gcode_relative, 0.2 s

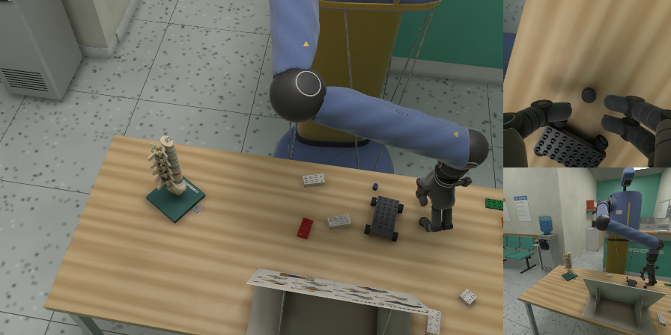R 591 187 60, -1 0 -100, 97 24 -1, 40, tips 0 -32 158, 15 31 161, -15 31 160. Base. Camera 1377 -248 1415, -56 -5 -83, -6 100 -1

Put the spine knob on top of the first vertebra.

G91 G1 X-0.2 Y2.7 Z-7.2 A0.1 B0.2 C0.0 S39.9
